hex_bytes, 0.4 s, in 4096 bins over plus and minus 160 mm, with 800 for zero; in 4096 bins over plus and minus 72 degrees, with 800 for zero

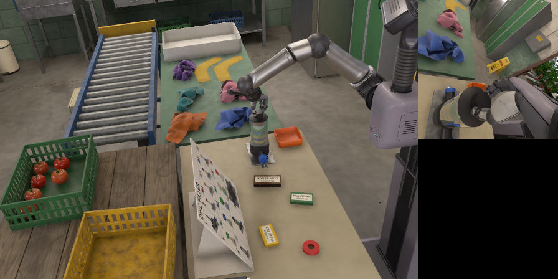R 118 878 1461, -1 100 0, 63 0 78, 30, tips 18 18 104, 19 62 105, 5 59 104, -8 34 48. Base. Camera 1093, -6 56 83, 99 10 0

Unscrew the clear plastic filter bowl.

7FF7FF7FC7F97FE301D0D7EE8017FC80080080080281080D80080C7F5800800800
